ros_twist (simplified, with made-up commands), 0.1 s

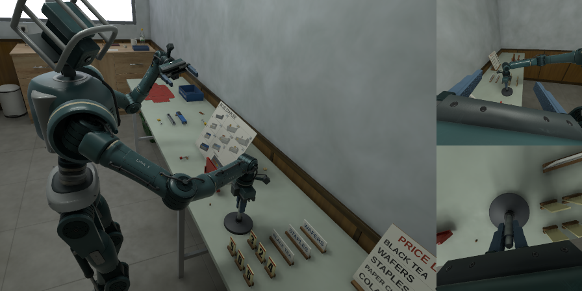R 556 -302 910, 1 0 -100, -4 -100 0, 17. L 443 97 1312, 19 -96 -18, -96 -15 -25, 110. Base. Camera 90 -999 1658, 38 78 -50, 91 -40 7

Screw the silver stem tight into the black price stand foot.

right_twist: {linear: {x: 0.000, y: 0.000, z: 0.000}, angular: {x: 0.02, y: 0.04, z: -2.08}}
right_gripper: {position: 0.000}
left_twist: {linear: {x: 0.000, y: 0.000, z: 0.000}, angular: {x: 0.00, y: 0.00, z: 0.00}}
left_gripper: {position: 0.110}
cmd_vel: {linear: {x: 0.000, y: 0.000}, angular: {z: 0.00}}
